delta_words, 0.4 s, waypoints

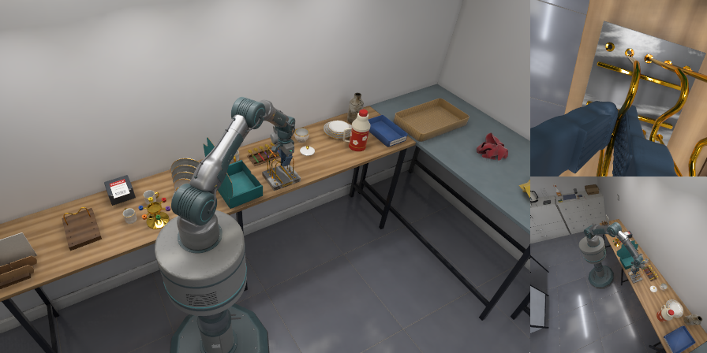R 84 1361 1565, 0 100 -1, -45 1 89, 4. Base. Camera 2283, -1 68 73, 100 1 0

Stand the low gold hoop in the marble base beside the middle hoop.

R left 2 tipaway 0 close 4 B500500500
